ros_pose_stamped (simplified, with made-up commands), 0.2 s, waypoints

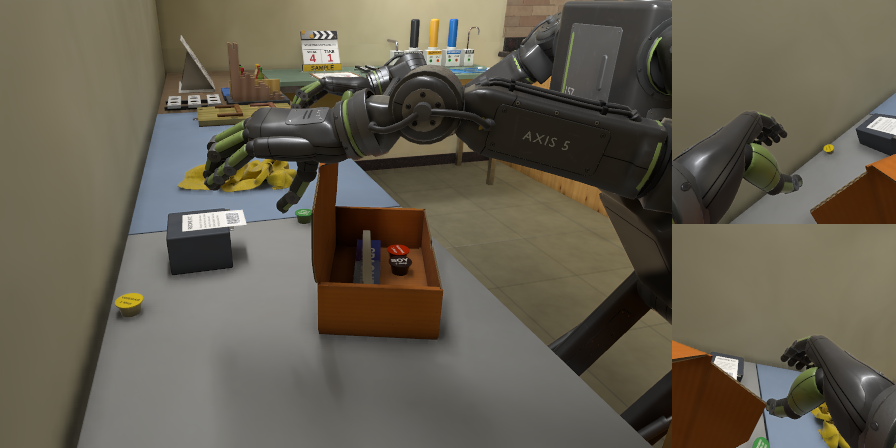R 581 -103 227, 58 19 -79, 81 -18 55, 63, tips 15 8 125, 21 86 125, 4 86 125, -12 87 122, -28 88 109. L 651 339 257, 45 -31 -84, -87 7 -49, 62, tips 15 -8 125, 21 -86 126, 4 -85 125, -12 -87 122, -28 -89 109. Base. Camera 583 891 454, -4 -91 -41, -100 5 0
right_pose: {position: {x: 0.5813, y: -0.1034, z: 0.2267}, orientation: {x: 0.708, y: 0.628, z: 0.296, w: 0.128}}
right_gripper: {position: 0.0625}
right_thumb: {thumb_x: 0.0152, thumb_y: 0.0082, thumb_z: 0.1247}
right_index: {index_x: 0.0212, index_y: 0.0856, index_z: 0.1254}
right_middle: {middle_x: 0.0040, middle_y: 0.0859, middle_z: 0.1253}
right_ring: {ring_x: -0.0122, ring_y: 0.0868, ring_z: 0.1215}
right_little: {little_x: -0.0277, little_y: 0.0884, little_z: 0.1094}
left_pose: {position: {x: 0.6510, y: 0.3393, z: 0.2567}, orientation: {x: -0.625, y: 0.727, z: -0.275, w: 0.075}}
left_gripper: {position: 0.0623}
left_thumb: {thumb_x: 0.0153, thumb_y: -0.0083, thumb_z: 0.1247}
left_index: {index_x: 0.0209, index_y: -0.0857, index_z: 0.1256}
left_middle: {middle_x: 0.0039, middle_y: -0.0854, middle_z: 0.1252}
left_ring: {ring_x: -0.0125, ring_y: -0.0866, ring_z: 0.1216}
left_little: {little_x: -0.0276, little_y: -0.0895, little_z: 0.1091}
base: {forward: 0.0000, left: 0.0000, turn_left: 0.000}

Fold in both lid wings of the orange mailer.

right_pose: {position: {x: 0.5808, y: -0.1031, z: 0.2265}, orientation: {x: 0.709, y: 0.627, z: 0.296, w: 0.129}}
right_gripper: {position: 0.0623}
right_thumb: {thumb_x: 0.0153, thumb_y: 0.0079, thumb_z: 0.1247}
right_index: {index_x: 0.0212, index_y: 0.0862, index_z: 0.1254}
right_middle: {middle_x: 0.0041, middle_y: 0.0857, middle_z: 0.1252}
right_ring: {ring_x: -0.0123, ring_y: 0.0866, ring_z: 0.1215}
right_little: {little_x: -0.0277, little_y: 0.0887, little_z: 0.1092}
left_pose: {position: {x: 0.6466, y: 0.3504, z: 0.2328}, orientation: {x: -0.623, y: 0.714, z: -0.308, w: 0.084}}
left_gripper: {position: 0.0621}
left_thumb: {thumb_x: 0.0154, thumb_y: -0.0081, thumb_z: 0.1247}
left_index: {index_x: 0.0209, index_y: -0.0859, index_z: 0.1259}
left_middle: {middle_x: 0.0039, middle_y: -0.0861, middle_z: 0.1252}
left_ring: {ring_x: -0.0125, ring_y: -0.0865, ring_z: 0.1216}
left_little: {little_x: -0.0277, little_y: -0.0898, little_z: 0.1092}
base: {forward: 0.0001, left: -0.0001, turn_left: 0.000}
